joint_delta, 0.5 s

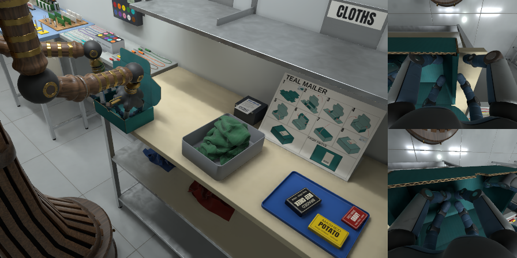R joints -27 -6 15 84 23 -72 -40, 483 -70 886, 4 37 -93, 69 66 30, 19, tips 0 -19 178, 20 0 179, 0 20 179, -20 0 179. L joints -7 -6 -16 88 -5 -74 -21, 481 71 894, 15 -1 -99, -70 70 -11, 66, tips 0 48 179, 44 0 179, 1 -38 179, -27 0 179. Torso joints 745. Base. Camera -185 -1101 1733, 59 53 -61, 69 -72 4

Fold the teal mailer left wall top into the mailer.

R500500500491502509495513t500486506i500500500m500500500r500500500 L501503501494499497499462t500484495i479500493m499524490r521500490 B500500500
